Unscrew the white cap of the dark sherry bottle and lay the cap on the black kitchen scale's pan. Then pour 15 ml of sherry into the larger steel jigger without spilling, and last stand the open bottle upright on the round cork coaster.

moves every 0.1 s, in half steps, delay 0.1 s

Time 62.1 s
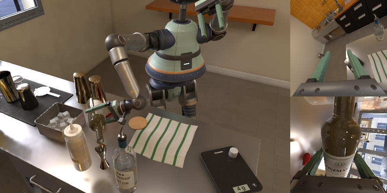C538 R433678441406533500467406500076e464607486 L555576432502548412422556529052e594578537

hold
hold
hold
hold
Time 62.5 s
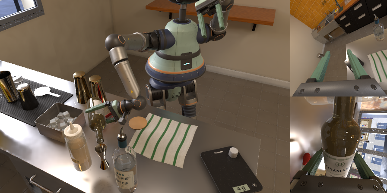C538 R433678441406533499467406500076e464607486 L555576432502548412422556529052e594578537

hold
hold
hold
hold
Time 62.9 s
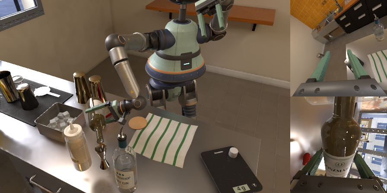C538 R433678441406533499467406500076e464607486 L555576432502548412422556529052e594578537

hold
hold
hold
hold
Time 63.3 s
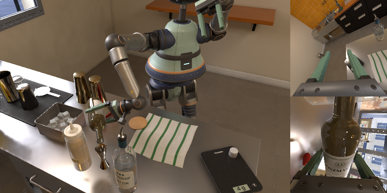C538 R433678441406533499467406500076e464607486 L555576432502548412422556529052e594578537

hold
hold
hold
hold
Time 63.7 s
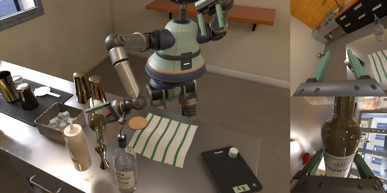C538 R433678441406533499467406500076e464607486 L555576432502548412422556529052e594578537

hold
hold
hold
hold
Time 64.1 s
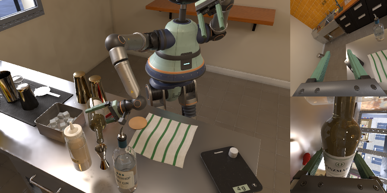C538 R433678441406533500467406500076e464607486 L555576432502548412422556529052e594578537

hold
hold
hold
hold
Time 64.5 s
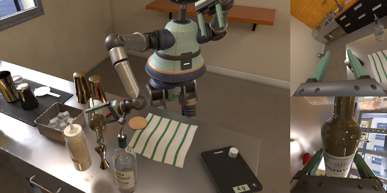C538 R433678441406533499467406500076e464607486 L555576432502548412422556529052e594578537

hold
hold
hold
hold
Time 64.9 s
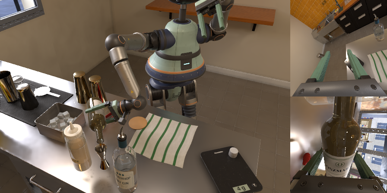C538 R433678441406533499467406500076e464607486 L555576432502548412422556529052e594578537

R503500501496500499500
R503506501490500497500
R503502501490500497500
R503494501
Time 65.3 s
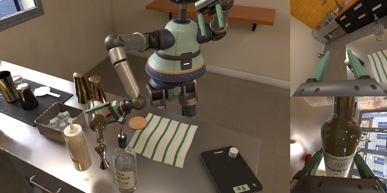C538 R433679441406535497465407506076e463608486 L555576432502548412422556529052e594578537

R503490501498500501500
hold
hold
hold
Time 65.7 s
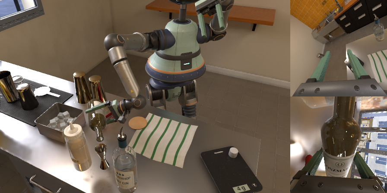C538 R433679441406535497465407507076e462607487 L555576432502548412422556529052e594578537

hold
hold
hold
hold
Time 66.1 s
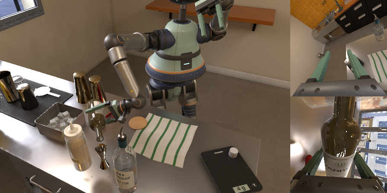C538 R433679441406535497465407507076e462607487 L555576432502548412422556529052e594578537

hold
hold
hold
hold
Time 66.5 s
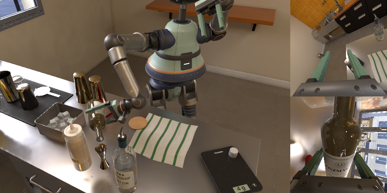C538 R433679441406535497465407507076e462607487 L555576432502548412422556529052e594578537

hold
hold
hold
hold
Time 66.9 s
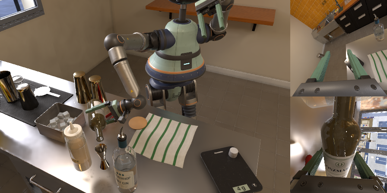C538 R433679441406535497465407507076e462607487 L555576432502548412422556529052e594578537

hold
hold
hold
hold
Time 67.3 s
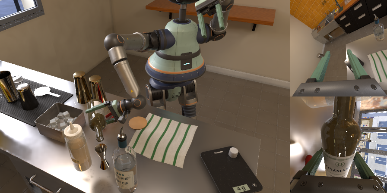C538 R433679441406535497465407507076e462607487 L555576432502548412422556529052e594578537

hold
hold
hold
hold
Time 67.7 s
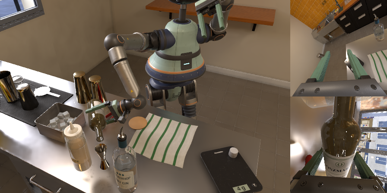C538 R433679441406535497465407507076e462607487 L555576432502548412422556529052e594578537

hold
hold
hold
hold
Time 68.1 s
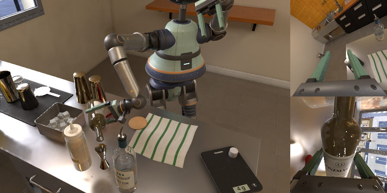C538 R433679441406535497465407507076e462607487 L555576432502548412422556529052e594578537

hold
hold
hold
hold
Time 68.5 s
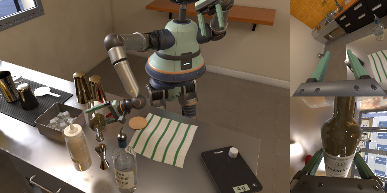C538 R433679441406535497465407507076e462607487 L555576432502548412422556529052e594578537

hold
hold
hold
hold
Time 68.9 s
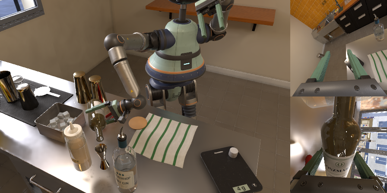C538 R433679441406535497465407507076e462607487 L555576432502548412422556529052e594578537

hold
hold
hold
hold
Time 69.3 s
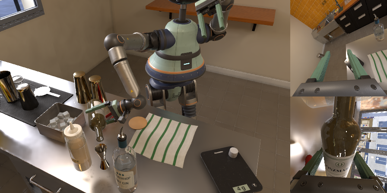C538 R433679441406535497465407507076e462607487 L555576432502548412422556529052e594578537

hold
hold
hold
hold
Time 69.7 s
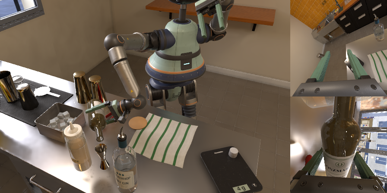C538 R433679441406535497465407507076e462607487 L555576432502548412422556529052e594578537

hold
hold
hold
hold
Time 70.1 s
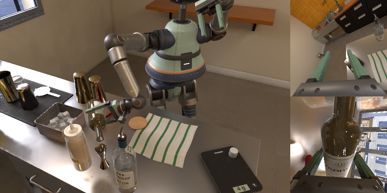C538 R433679441406535497465407507076e462607487 L555576432502548412422556529052e594578537

hold
hold
hold
hold
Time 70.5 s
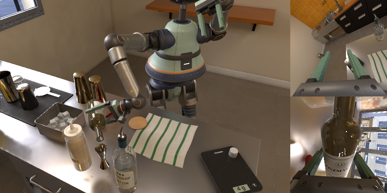C538 R433679441406535497465407507076e462607487 L555576432502548412422556529052e594578537

hold
hold
hold
hold
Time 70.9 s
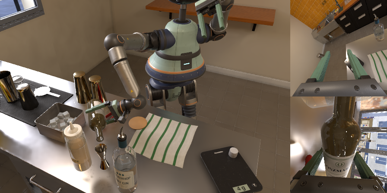C538 R433679441406535497465407507076e462607487 L555576432502548412422556529052e594578537

hold
hold
hold
hold
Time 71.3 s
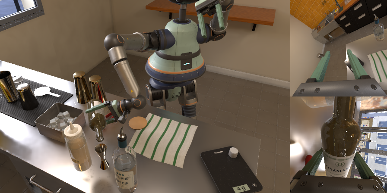C538 R433679441406535497465407507076e462607487 L555576432502548412422556529052e594578537

hold
hold
hold
hold
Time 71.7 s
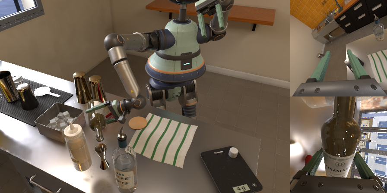C538 R433679441406535497465407507076e462607487 L555576432502548412422556529052e594578537

hold
hold
hold
hold
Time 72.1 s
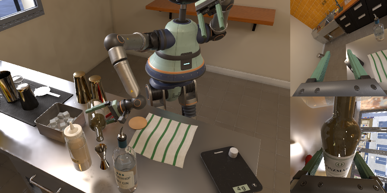C538 R433679441406535497465407507076e462607487 L555576432502548412422556529052e594578537

hold
hold
hold
hold
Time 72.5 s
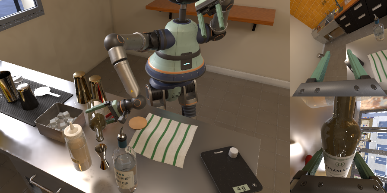C538 R433679441406535497465407507076e462607487 L555576432502548412422556529052e594578537

hold
hold
R503492501497500499500
R502486499492500496500
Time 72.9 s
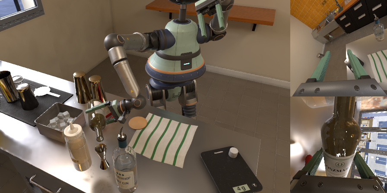C538 R433678441407536496464407508076e462607487 L555576432502548412422556529052e594578537

R502480499485500494500
R502478499482502496500
R502476499479502494500
R501472497477500493500
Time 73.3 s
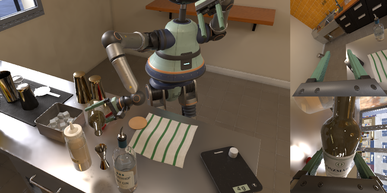C538 R433675441408539492461410521076e458604490 L555576432502548412422556529052e594578537

R501470497474500492500
R504474499474500492500
R503476497474500492500e470498525
R502478495476500491500e470500525
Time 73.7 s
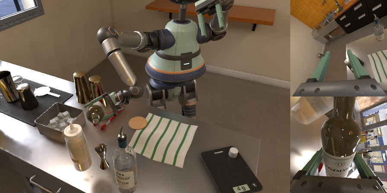C538 R433671440411542483455420538076e452603496 L556576432502548412422556529052e593579537

R500484494478498491500e472500524
R499488492477494489500e470502525
R499490490477494489500e469506527
R496490489475494489500e468506530
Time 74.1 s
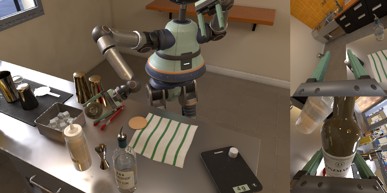C538 R432669438415545472447432551076e445603502 L556576432502548412422556529052e594578537

R495490491475494489500e468512530
R495490491475494489500e466514531
R493488492476494491500e468518530
R492488490476494491500e469520532
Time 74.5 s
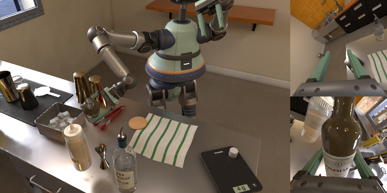C538 R431668435421545459439448560076e438607508 L555576432502548412422556529052e594578537

R491488492476494491500e469522534
R491490492476494491500e471522533
R493492492476492491500e473522532
R493492492476492491500e479516531
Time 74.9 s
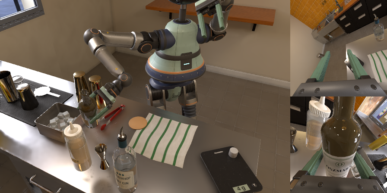C538 R429668433426542447433464565076e432613516 L555576433502548412422556529052e593578537

R491494492473492490500e486504528
R490496495475492489500e493494523
R488498496476492491500e495484523
R484498497476492491500e498480520
